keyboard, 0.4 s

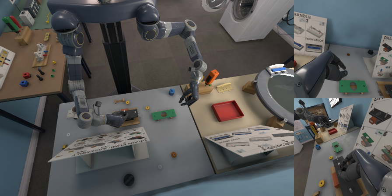R -118 776 337, 37 64 68, 88 0 -48, 6, tips 15 32 124, 16 60 125, 7 45 63, -10 43 56, -22 41 51. L 230 692 374, -65 68 -33, -45 0 89, 0, tips 15 -37 125, 16 -56 126, 6 -44 75, -10 -40 66, -22 -39 59. Base. Camera 863, 3 86 50, 100 -3 0

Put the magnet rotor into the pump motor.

R> f7 x6
